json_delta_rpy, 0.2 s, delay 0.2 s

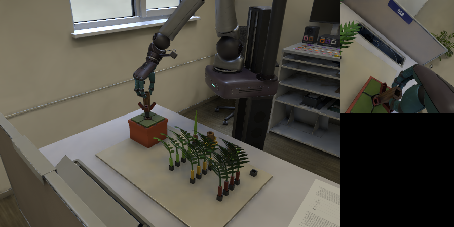R 461 78 236, -1 0 -100, 83 55 -1, 22, tips 15 27 124, 24 63 125, 6 64 125, -10 43 56, -22 42 51. Base. Camera 575 1139 673, -18 -88 -45, -98 21 -1

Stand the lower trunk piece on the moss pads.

{"arm": {"position": {"x": -1.7, "y": 0.7, "z": 0.2}, "rotation": {"roll": 0.0, "pitch": -0.4, "yaw": 0.5}, "grip": 0.07}}
